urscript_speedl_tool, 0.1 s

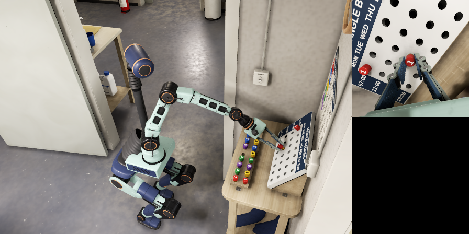R 412 1228 1047, 76 57 -31, -64 58 -50, 24. Base. Camera 2115, -7 68 73, 100 10 0

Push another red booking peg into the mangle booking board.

speedl(in_tool([-0.004, -0.001, 0.062, 0.00, 0.00, 0.00]), a=5)
rq_move(254)
set_base([0.000, 0.000, 0.00])
